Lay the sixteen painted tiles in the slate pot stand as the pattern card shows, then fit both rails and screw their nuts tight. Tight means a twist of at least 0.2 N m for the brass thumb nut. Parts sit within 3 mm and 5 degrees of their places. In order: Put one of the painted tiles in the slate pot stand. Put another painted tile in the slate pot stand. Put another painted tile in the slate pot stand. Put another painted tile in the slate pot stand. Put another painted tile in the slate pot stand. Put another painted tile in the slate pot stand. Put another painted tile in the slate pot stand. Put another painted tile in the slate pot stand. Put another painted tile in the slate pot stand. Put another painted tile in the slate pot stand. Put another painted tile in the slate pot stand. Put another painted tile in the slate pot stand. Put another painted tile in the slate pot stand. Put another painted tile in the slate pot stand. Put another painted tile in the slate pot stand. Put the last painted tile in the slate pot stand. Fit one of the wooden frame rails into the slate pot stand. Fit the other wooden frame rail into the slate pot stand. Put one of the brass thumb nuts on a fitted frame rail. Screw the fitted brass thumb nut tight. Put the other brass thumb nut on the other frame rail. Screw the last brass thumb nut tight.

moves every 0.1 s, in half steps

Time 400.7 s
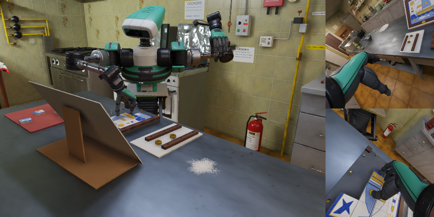C520 R452610528488599489569516570043t515507624i515586625m507543571r490541562l478540556e385551571 L567544558500599485498515599096t515512623i521394624m504394625r487393622l472396602e602552646

R492498490m500501503r500500502l500500502
R499498498r500500502
R505494504i500498500r500500502
R503478505i499497500l501500501
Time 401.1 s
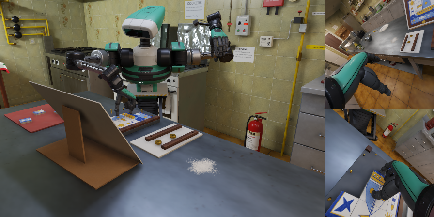C520 R453609528488599489569516570044t515507624i515587625m507544574r490541565l478540558e385551571 L567544558500599485498515599096t515512623i521394624m504394625r487393622l472396602e602552646

R494460506500502500500r500499501
R471456518502510499500i500499500m500500501r500499501e467478523
R447464536504522498500l500499501e437480544
R419478551503532496500i500501500e407494572
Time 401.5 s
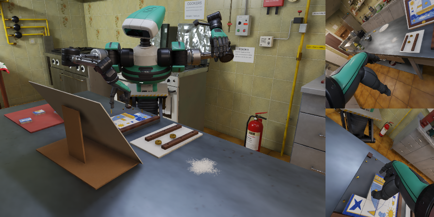C520 R445600533488599491577515562043t515507624i515585625m507544574r490540566l479539559e378547576 L567544558500599485498515599096t515512623i521394624m504394625r487393622l472396602e602552646

R399492565503540496500i500501500e394506594
R388498570504544495500e396514614
R386500571504546495500e406524629
R387500573504546495500e422528641
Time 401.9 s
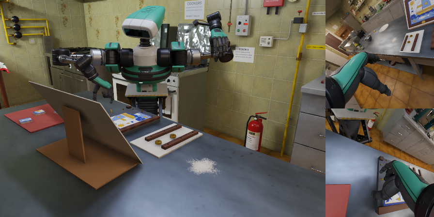C520 R421600548489599497593511534043t515507624i515586625m507544574r490540566l479539560e355550599 L567544558500599485498515599096t515512623i521394624m504394625r487393622l472396602e602552646

R386500574504546495500
R385500572502546495500
R385502572502546495500
R385500572503544496500e499540649
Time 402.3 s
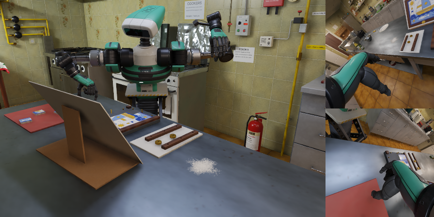C520 R396600563494600500600506501043t515507624i515586625m507544575r490540566l479539560e345557632 L567544558500599485498515599096t515512623i521394624m504394625r487393622l472396602e602552647

R385500572503544496500e513542641
R385500572503546496500e526538631
R385500572501546497500e537532617
R384500575500546496500e544528601
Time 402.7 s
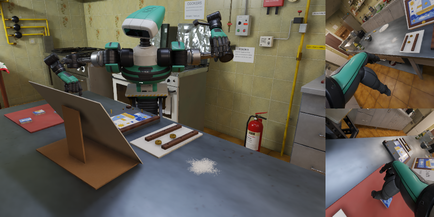C520 R372600579498600501594503467043t515507624i515586625m507544575r490540566l479539560e350566661 L567544558500599485498515599096t515512623i521394624m504394625r487393622l472396602e602552646

R384504575500544496500e547522586
R388524570501542497500e544522572
R398544563499540498500
R425546546499530498500
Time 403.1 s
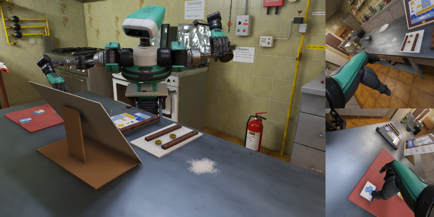C520 R350606593502600500580499440043t515507624i515586625m507544575r490540566l479539560e360571678 L567544558500599485498515599096t515512623i521394624m504394625r487393622l472396602e602552646

R453538530500518500500
R476522515501508502500
hold
hold
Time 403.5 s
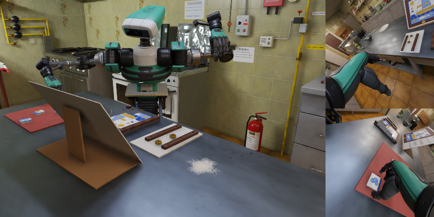C520 R345610595502600500577499436043t515507624i515586625m507544575r490540566l479539560e362571681 L567544558500599485498515599096t515512623i521394624m504394625r487393622l472396602e602552646

hold
hold
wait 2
R499500498
hold
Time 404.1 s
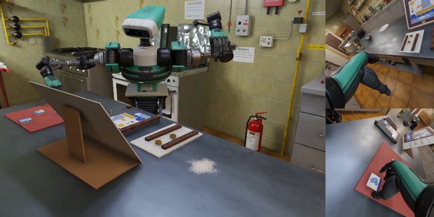C520 R345610595501600500577499436043t515507624i515586625m507544575r490540566l479539560e362571680 L567544558500599485498515599096t515512623i521394624m504394625r487393622l472396602e602552646

hold
hold
R498510501t500506500i500495500
R498520501
R500524500i500495500
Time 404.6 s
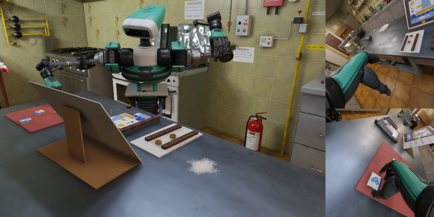C520 R345612595502600500577499436038t515511624i515583625m507544575r490540566l479539560e362571680 L567544558500599485498515599096t515512623i521394624m504394625r487393622l472396602e602552646

R500524500t500504500i500495500
R500516500t500504500i500495500
R500508500i500495500
Rt500504501i500495500
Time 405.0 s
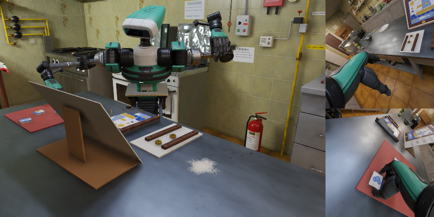C520 R345615595501600500577499436034t515513624i515579625m507544575r490540566l479539560e362572680 L567544558500599485497515599096t515512623i521394624m504394625r487393622l472396602e602552646

Rt500505500i500495500
Ri500494500
Ri500499500
Rt500501500
R498504501t500506500i501494499m500500499r500500499l500500499
R498486501t501511499i502489498m500500497r500500497l501500498
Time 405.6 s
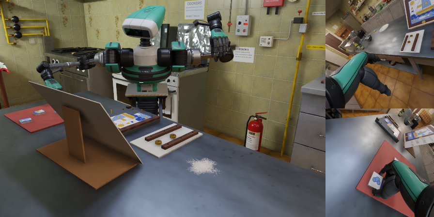C520 R345614595501600501577500436031t515514624i515575625m507544574r490540566l478539559e362572680 L567544558500599485497515599096t515512623i521394624m504394625r487393622l472396602e602552646

R502464499t501514499i502486498l501500497
R517446489499508498500m500500497r500500497e500498500
R536440478499516498500t501514498i501487498m500500497r500500497l501500497e503502501
R560448460500530500500m500500497r500500497
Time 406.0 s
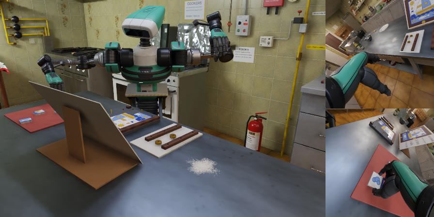C520 R350603592502600500571499429030t515515624i515575625m507544570r490540562l479539556e362571681 L567544558500599485498515599096t515512623i521394624m504394625r487393622l472396602e602552646

R582462446500542500500m500500497r500500497l500501498
R595480436499550498500m500500497r500500497l500500498
R597492431497552499500e495484496
R577498412497552499500m500500497r500501498l500501498e469476464
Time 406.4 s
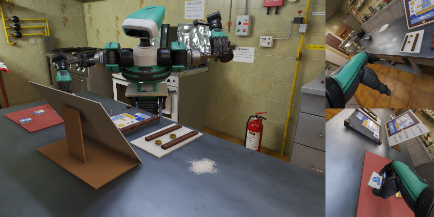C520 R370600578501600500541500409029t515515624i515575625m507544567r491540559l479539553e362568682 L567544558500599485498515599096t515512623i521394624m504394625r487393622l472396602e602552646

R557500391497552499500e444466430
R559500374497552499500m500500497r500501498e429460391
R577500369497552499500e429464354
R602500383497550499500m500501498r499501499l500501499
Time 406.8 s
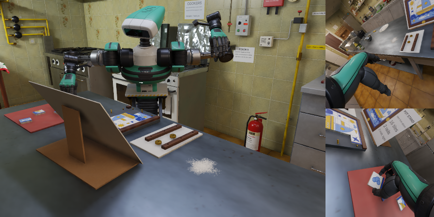C520 R384600552501600500503500400030t515515624i515575625m507544563r491541557l479540552e349560658 L567544558501599485498515599096t515512623i521394624m504394625r487393622l472396602e602552646

R622498399498550501500
R637498430498550501500
R645500461498552501500r500502499e528480293
R633498493498554501500e551476315
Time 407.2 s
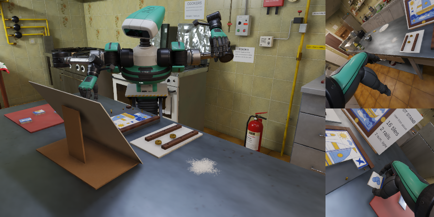C520 R414600540500600499466499406030t515515624i515575625m507545563r490542556l478541551e348556616 L567544558500599485497515599096t515512623i521394624m504394625r487393622l472396602e602552646

R612498514499554503500
R599502498501550502500
R590506464500546500500e603490368
R572516456502536499500e594482405
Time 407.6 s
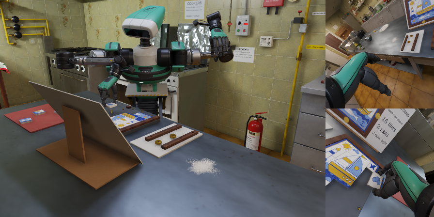C520 R434601537499600498435498424030t515515624i515575625m507545563r490543556l478541551e367552584 L567544558500599485497515599096t515512623i521394624m504394625r487393622l472396602e602552646

R547528470500524500500e563484445
R522520486500512500500e534488475
R504510500500504500500e511496492
R498498501
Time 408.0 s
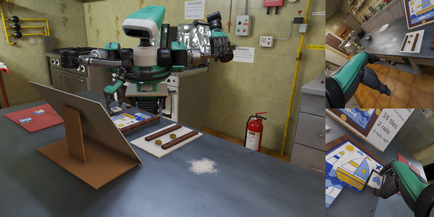C520 R439604534498600499429497430030t515515624i515575625m507545563r490543556l478541551e376550576 L567544558500599485498515599096t515512623i521394624m504394625r487393622l472396602e602552646

hold
hold
hold
hold
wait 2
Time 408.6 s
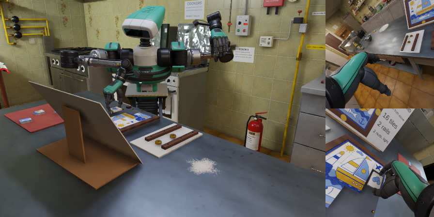C520 R439604534498600498429498429030t515515624i515575625m507545563r490543556l478541551e376550577 L567544558500599485498515599096t515512623i521394624m504394625r487393622l472396602e602552646

R500512500499500498500
R498524501498502496500
R498528501
R500524500499500498500
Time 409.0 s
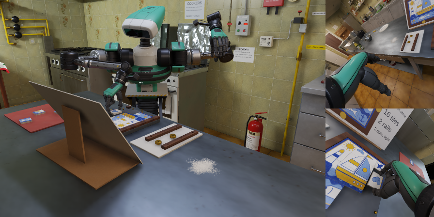C520 R439609534500600498429498430030t515515624i515575625m507545563r490543556l478541551e375552577 L567544558500599485498515599096t515512623i521394624m504394625r487393622l472396602e602552646

R503516496
R504510495
hold
hold
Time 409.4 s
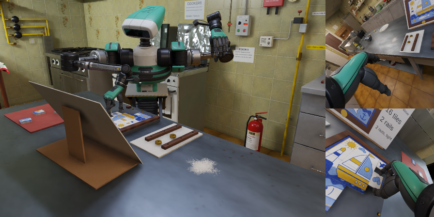C520 R439611533500600498429498430030t515515624i515575625m507545563r490543556l478541551e376553576 L567544558500599485498515599096t515512623i521394624m504394625r487393622l472396602e602552646

Rt502513499
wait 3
Rt501507499i500493499
R499498498497500504500t500500499i500499500
R500496500493500508500t500499500i500501500
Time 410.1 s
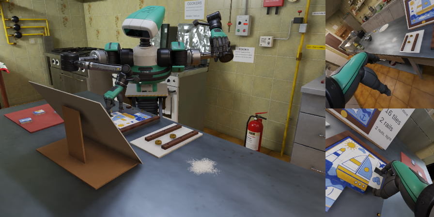C520 R439611533498600496429496430032t515513624i514575625m507545563r490543556l478541551e376553576 L567544558500599485498515599096t515512623i521394624m504394625r487393622l472396602e602552646

R502494504492500514500t500499500i500502500e517482489
R502492504489500517500t500498500i500502500
R498490501487500518500t500498500i500503500
R491494491t500493500i500509500m500499504r500499504l500499502
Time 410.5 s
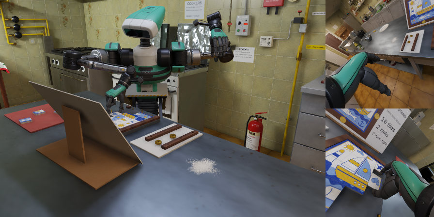C520 R439609533488599489430483430035t515512624i514578625m507545563r490543556l478541551e380550574 L567544558500599485497515599096t515512623i521394624m504394625r487393622l472396602e602552646

R482498480497500504500m500499506l500498505
R478500476t500496500m500500506r500498507
R480500479m500500506
R487498484m500500506r500501503l501500502
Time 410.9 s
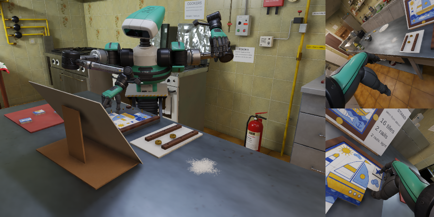C520 R434609528486598488431482430044t515506624i514586625m507544571r490541563l478539556e378550575 L567544558500599485498515599096t515512623i521394624m504394625r487393622l472396602e602552646

R492498490r500500502
R500498500r500500502l500500502
R503496505t501502500r500499502l500500502e500494500
R500478504e497484504
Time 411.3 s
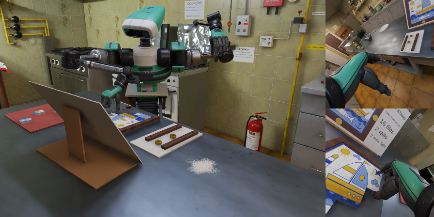C520 R434608528486598488431482430044t515506624i514586625m507544574r490541565l478539559e378550575 L567544558500599485498515599096t515512623i521394624m504394625r487393622l472396602e602552646

R492460502500496500500t500502500e489476513
R466458500499486498500
R436468501501474497500
R405482497503462496500
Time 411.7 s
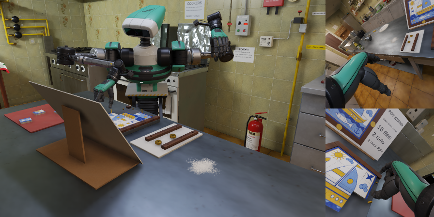C520 R425601528489599487441483421043t515507624i514586625m507544574r490541566l478539559e369546583 L567544558500599485498515599096t515512623i521394624m504394625r487393622l472396602e602552647

R384492497505454497500
R375498498505452497500l500500501
R375498498504450498500
R377498497504450498500
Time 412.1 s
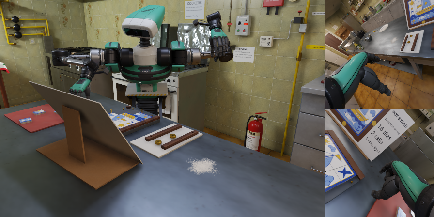C520 R399600527496599489473488405043t515507624i514586625m507544574r490541566l478539560e349553614 L567544558500599485498515599096t515512623i521394624m504394625r487393622l472396602e602552647

R375498496504450498500
R374498494504450498500e491528592
R374498494504452498500e499522560
R374498494504452500500e502514529
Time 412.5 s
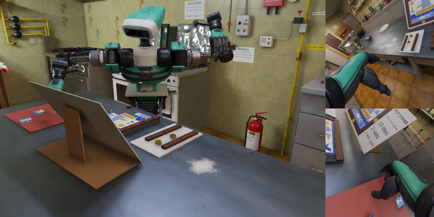C520 R372600526501600493508492401042t515507624i514586625m507544574r490541566l478539560e345559634 L567544558500599485498515599096t515512623i521394624m504394625r487393622l472396602e602552646

R374498494505450502500
R376500495505450502500
R379504496505450502500
R383524495505452504500
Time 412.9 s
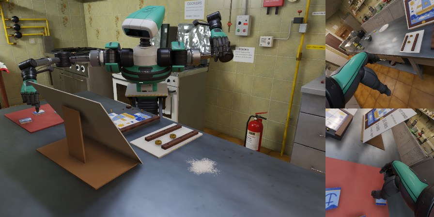C520 R346601524503600498544497410042t515507624i514586625m507544574r490541566l478539560e346557630 L567544558500599485498515599096t515512623i521394624m504394625r487393622l472396602e602552646

R394544494505456504500
R422546495502468504500
R451536497499480503500
R476520502
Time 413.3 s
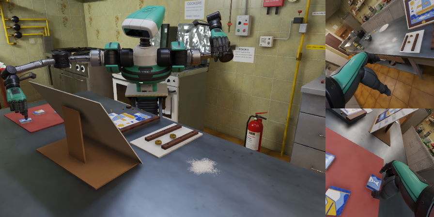C520 R331610524502600500562498422042t515507624i514586625m507544574r490541566l478539560e348555616 L567544558500599485498515599096t515512623i521394624m504394625r487393622l472396602e602552646

R492506502501498502500
hold
hold
hold
